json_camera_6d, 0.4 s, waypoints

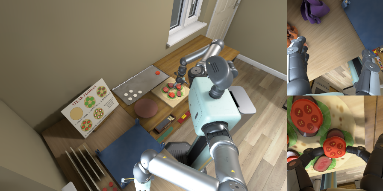R 354 -91 1610, 2 62 78, 86 -41 31, 48, tips 0 -35 130, 23 98 133, 0 31 131, -23 98 133. L -5 457 819, -1 64 77, -3 -77 64, 126, tips 0 76 145, 23 -74 147, 0 -74 147, -23 -74 147. Base. Camera 1216, 1 -64 -77
{"right": {"position": [0.354, -0.091, 1.610], "rotation": [-0.516, -0.664, 0.541, 0.856, -0.415, 0.308], "gripper": 0.048, "thumb": [0.000, -0.035, 0.130], "index": [0.023, 0.098, 0.133], "middle": [0.000, 0.031, 0.131], "ring": [-0.023, 0.098, 0.133]}, "left": {"position": [-0.005, 0.457, 0.819], "rotation": [-1.000, 0.016, -0.021, -0.026, -0.767, 0.641], "gripper": 0.126, "thumb": [0.000, 0.076, 0.145], "index": [0.023, -0.074, 0.147], "middle": [0.000, -0.074, 0.147], "ring": [-0.023, -0.074, 0.147]}, "base": [0.000, 0.000, 0.000]}

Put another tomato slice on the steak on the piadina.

{"right": {"position": [0.354, -0.091, 1.612], "rotation": [-0.517, -0.664, 0.541, 0.856, -0.415, 0.308], "gripper": 0.048, "thumb": [0.000, -0.035, 0.131], "index": [0.023, 0.101, 0.130], "middle": [0.000, 0.032, 0.133], "ring": [-0.023, 0.100, 0.131]}, "left": {"position": [-0.005, 0.457, 0.819], "rotation": [-1.000, 0.016, -0.022, -0.026, -0.767, 0.641], "gripper": 0.126, "thumb": [0.000, 0.076, 0.145], "index": [0.023, -0.074, 0.147], "middle": [0.000, -0.074, 0.147], "ring": [-0.023, -0.074, 0.147]}, "base": [0.000, 0.000, 0.000]}
